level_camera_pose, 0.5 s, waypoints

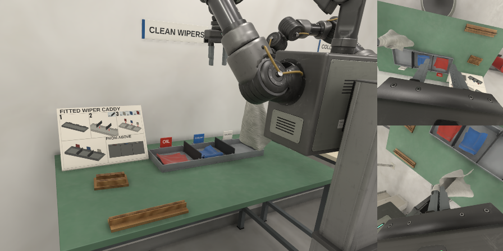R 317 143 1169, -34 93 -17, 26 26 93, 2. L 119 44 1060, 4 100 2, -91 5 -42, 50. Base. Camera 583, 2 28 96, 100 -6 0
R579536542466593483526526593002 L530511515504600502409505458050 B500500500

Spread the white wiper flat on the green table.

R579526540500600500530501595000 L523536512547585524457546422050
